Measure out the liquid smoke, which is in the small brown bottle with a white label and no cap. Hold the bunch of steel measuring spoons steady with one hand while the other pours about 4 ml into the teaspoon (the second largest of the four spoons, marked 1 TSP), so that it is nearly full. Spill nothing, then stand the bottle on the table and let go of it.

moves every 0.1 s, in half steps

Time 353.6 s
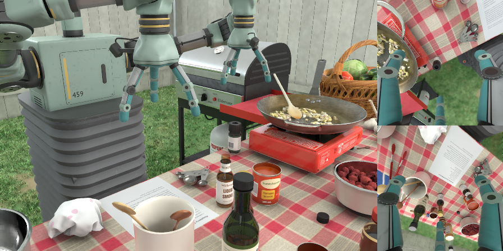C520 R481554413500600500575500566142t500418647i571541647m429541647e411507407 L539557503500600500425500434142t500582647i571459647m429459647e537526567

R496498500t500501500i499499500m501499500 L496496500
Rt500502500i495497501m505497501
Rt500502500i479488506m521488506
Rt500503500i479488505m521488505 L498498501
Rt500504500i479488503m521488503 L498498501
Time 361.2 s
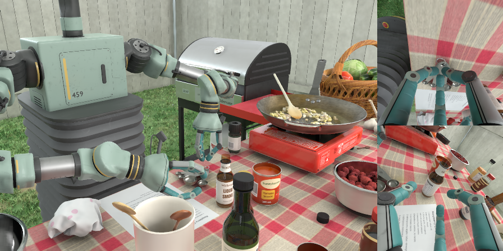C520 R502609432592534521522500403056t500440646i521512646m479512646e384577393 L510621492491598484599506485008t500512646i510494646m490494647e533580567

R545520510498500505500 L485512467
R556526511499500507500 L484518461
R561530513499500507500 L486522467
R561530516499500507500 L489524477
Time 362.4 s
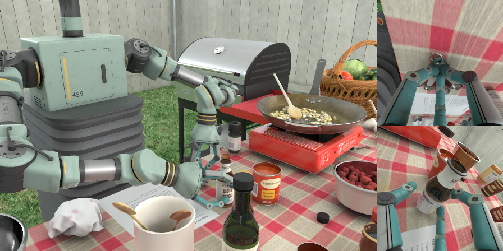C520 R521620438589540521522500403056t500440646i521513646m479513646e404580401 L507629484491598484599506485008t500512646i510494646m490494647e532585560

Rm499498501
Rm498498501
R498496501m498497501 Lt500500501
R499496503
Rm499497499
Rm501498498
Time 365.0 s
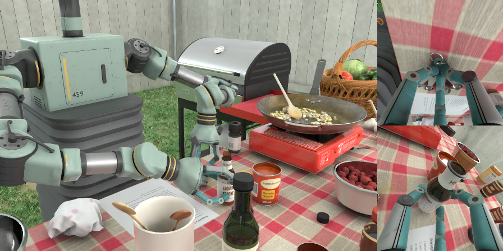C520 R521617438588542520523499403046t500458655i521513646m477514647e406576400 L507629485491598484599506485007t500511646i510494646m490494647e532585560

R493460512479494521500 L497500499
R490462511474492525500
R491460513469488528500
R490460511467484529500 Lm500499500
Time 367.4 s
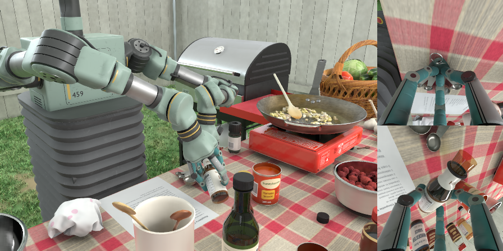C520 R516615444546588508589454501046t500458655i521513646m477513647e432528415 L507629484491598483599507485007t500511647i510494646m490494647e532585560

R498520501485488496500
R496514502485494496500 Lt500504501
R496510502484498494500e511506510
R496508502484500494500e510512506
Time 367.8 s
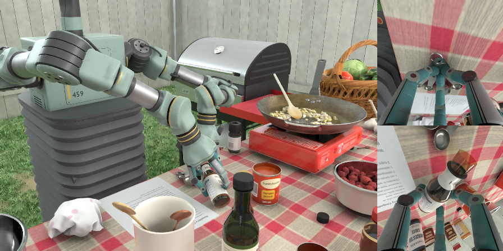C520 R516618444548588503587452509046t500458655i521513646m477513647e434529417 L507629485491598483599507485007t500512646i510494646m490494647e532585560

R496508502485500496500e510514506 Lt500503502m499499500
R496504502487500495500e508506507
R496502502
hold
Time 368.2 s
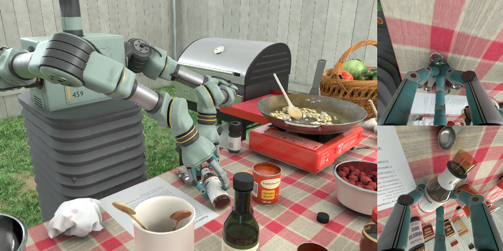C520 R516620444550587497586451513046t500458655i521513646m477513647e435530417 L507629485491598483599507485008t500512647i510494646m490494646e532585560

Li501500501
hold
hold
hold
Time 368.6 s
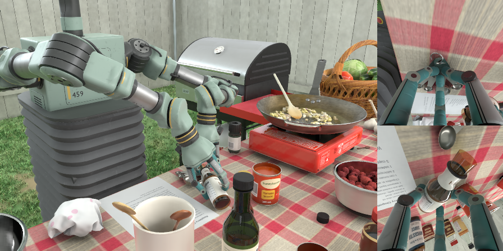C520 R516620444550586497586451513046t500458655i521513646m477513647e435530417 L507629485491598483599507485008t500512647i510495647m489494646e532585560

hold
Li501499500m501500500
hold
hold
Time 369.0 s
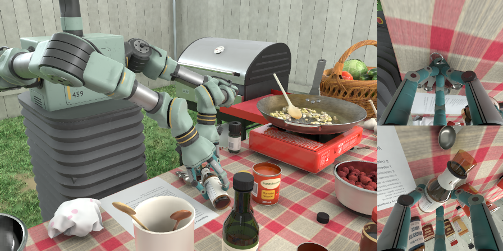C520 R516620444550586497586451513046t500458655i521513646m477513647e435530417 L507629485491598483599507485008t500512647i510494646m490494646e532585560

R496498502496502500500
R496498502493502499500
R496498502492502497500 Lt500502501
R496498502492502497500
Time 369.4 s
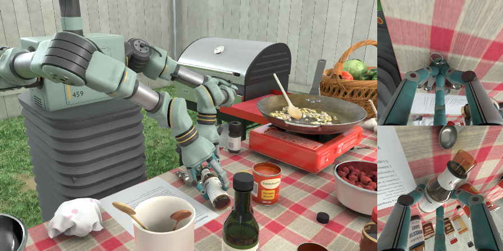C520 R516620444550586494586451513046t500458655i521513646m477513647e436529418 L507629485491598483599507485008t500512647i510494646m490494646e532585560

R496500502490502498500
R497500504490502498500 Lm499500500
R497500504489502496500
R496498502489504496500
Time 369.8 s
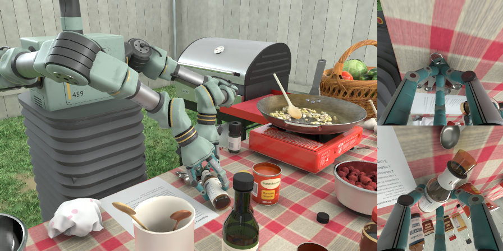C520 R517620444552585489585450515046t500458655i521513646m477513647e437529420 L507629485491598483599507485008t500512647i510494646m490494646e532585560

R496500502490504498500
R496500502490502498500
hold
hold
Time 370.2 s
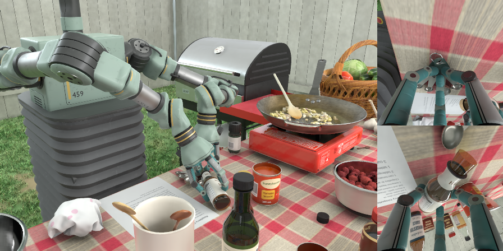C520 R516621444553583483585450517046t500458655i521513646m477513647e438530422 L507629485491598483599507485008t500512647i510494646m490494646e532585560

Lt500503501
hold
R498496501
hold
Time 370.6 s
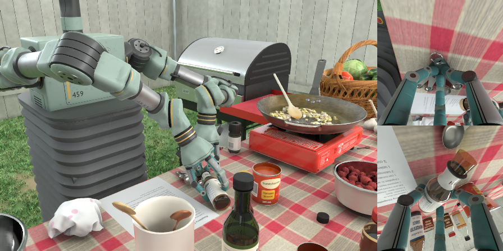C520 R516621444553583483585450517046t500458655i521513646m477513647e438530422 L507629485491598483599507485008t500512647i510494646m490494646e532585560

hold
Li500501500m500500501
hold
hold
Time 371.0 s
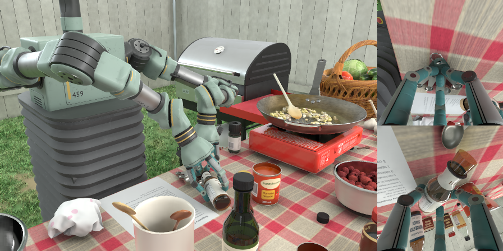C520 R517621444553583483585450517046t500458655i521513646m477513647e438530422 L507629485491598483599507485008t500512646i511494647m490494647e532585560

hold
R496498500497500499500e499518494 Lt500502501
Re498522492
R496500500495500498500 Li499500500
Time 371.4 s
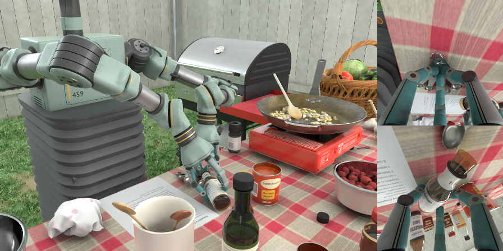C520 R516621444553583482585450517046t500458655i521513646m477513647e438531421 L507629485491598483599507485008t500512646i511494647m490494647e532585560

Re500518496
hold
hold
hold
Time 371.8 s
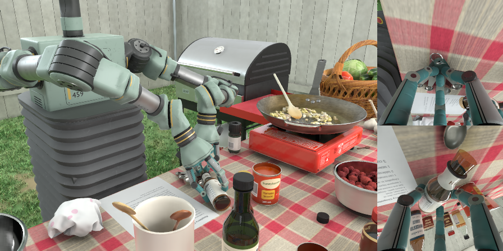C520 R516621444553583481585450518046t500458655i521513646m477513647e438533420 L507629485491598483599507485007t500512646i510494647m490494647e532585560

hold
hold
Lm499500499
hold
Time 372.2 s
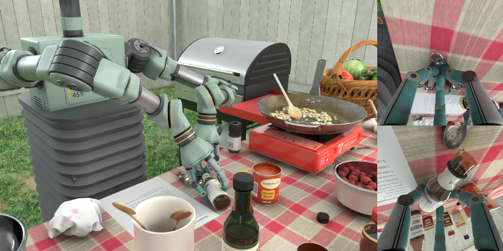C520 R516621444553582481584450518046t500458655i521513646m477513647e438533420 L507629485491598483599507485007t500512646i510494647m490494646e532585560

hold
Li501500500
hold
Lm501500500
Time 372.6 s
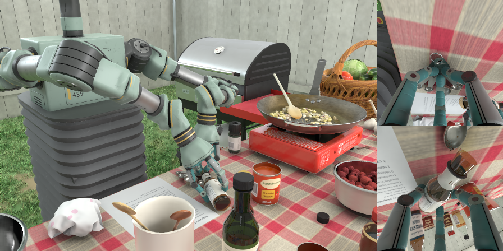C520 R516621444553582481584450518046t500458655i521513646m477513647e438533420 L507629485491598483599507485008t500512646i510494646m489494646e532585560

hold
Lm500500501
Lm500500501
hold
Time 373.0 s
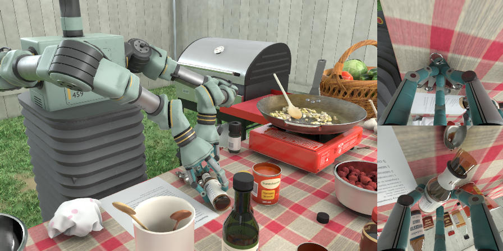C520 R516621444553582481584450518046t500458655i521513646m477513647e438533420 L507629485491598483599507485008t500512646i510494646m490494647e532585560

hold
hold
hold
Lt500502502
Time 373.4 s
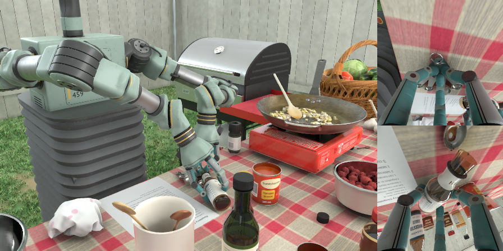C520 R516621444553582481584450518046t500458655i521513646m477513647e438533420 L507629484491598483599507485008t500512646i510494646m490494647e532585560

hold
hold
R499496498 Lt500502501
R499496494
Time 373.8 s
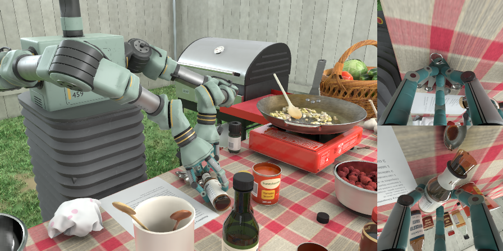C520 R517621444553582481584450518046t500458655i521513646m477513647e438533420 L507628485491598483599507485007t500511647i510494646m490494647e532585560

hold
hold
hold
hold
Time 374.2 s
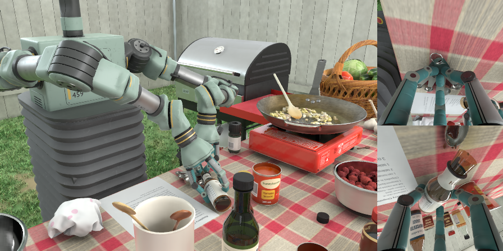C520 R517621443553582481584450518046t500458655i521513646m477513647e438533420 L507628485491598483599507485007t500511647i510494646m490494647e532585560

Lm499500500
Lt500503500
hold
hold
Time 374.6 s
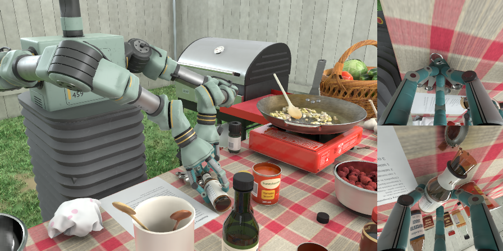C520 R517621443553582481584450518046t500458655i521513646m477513647e438533420 L507629484491598483599507485008t500512646i510494646m490494647e532585560

Lt500502501
Lm501500500
hold
Li500500501
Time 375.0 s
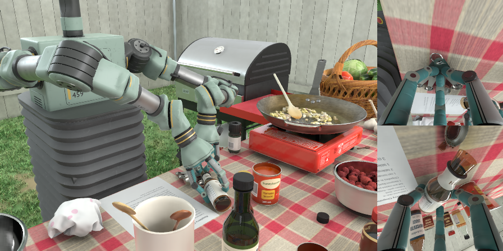C520 R517621443553582481584450518046t500458655i521513646m477513647e438533420 L507629484491598483599507485008t500512646i510494646m490494647e532585560

hold
hold
hold
Lm499500500
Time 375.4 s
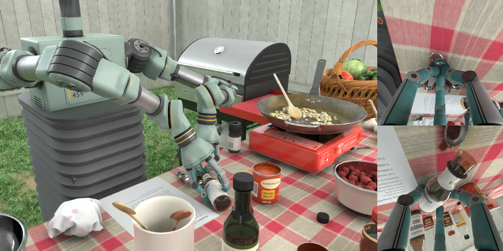C520 R517621443553582481584450518046t500458655i521513646m477513647e438533420 L507629484491598483599507485007t500512646i509495646m490494647e532585560

Lt500502502i501499501
hold
hold
R496496502 Lt500502501
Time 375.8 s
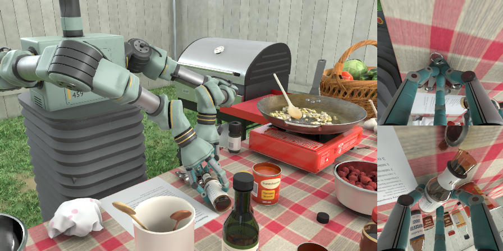C520 R517621443553582481584450518046t500458655i521513646m477513647e438533420 L507629484491598483599507485007t500512647i509495647m490494647e532585560

R495496504 Li502499501
hold
hold
hold
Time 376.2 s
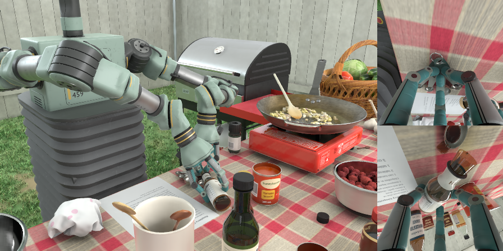C520 R517621443553582481584450518046t500458655i521513646m477513647e438533420 L507629484491598483599507485007t500512647i509495647m490494647e532585560

Li503499500
hold
hold
Li502499501
